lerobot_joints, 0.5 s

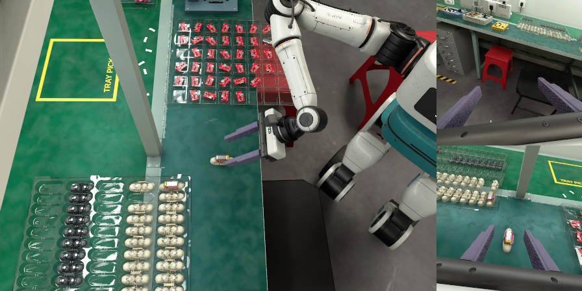R joints 113 59 -122 124 -132 90 112, 507 -391 831, 53 -52 -67, -70 -71 0, 66. L joints -21 38 69 131 -79 94 -9, 336 391 898, 70 -47 -53, -39 -88 27, 128. Torso joints 202. Camera 867 -95 1811, -32 -30 -90, -71 71 1
{"right_j1.pos": 113.4, "right_j2.pos": 59.4, "right_j3.pos": -121.9, "right_j4.pos": 124.2, "right_j5.pos": -132.3, "right_j6.pos": 90.4, "right_j7.pos": 112.3, "right_grip.pos": 52, "left_j1.pos": -21.3, "left_j2.pos": 37.8, "left_j3.pos": 69.0, "left_j4.pos": 130.6, "left_j5.pos": -78.8, "left_j6.pos": 94.0, "left_j7.pos": -9.4, "left_grip.pos": 100, "t1.pos": 201.6}

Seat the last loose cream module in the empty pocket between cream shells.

{"right_j1.pos": 112.1, "right_j2.pos": 59.8, "right_j3.pos": -121.7, "right_j4.pos": 120.8, "right_j5.pos": -131.0, "right_j6.pos": 87.7, "right_j7.pos": 110.0, "right_grip.pos": 23, "left_j1.pos": -21.3, "left_j2.pos": 37.8, "left_j3.pos": 69.0, "left_j4.pos": 130.6, "left_j5.pos": -78.8, "left_j6.pos": 94.0, "left_j7.pos": -9.4, "left_grip.pos": 100, "t1.pos": 201.6}
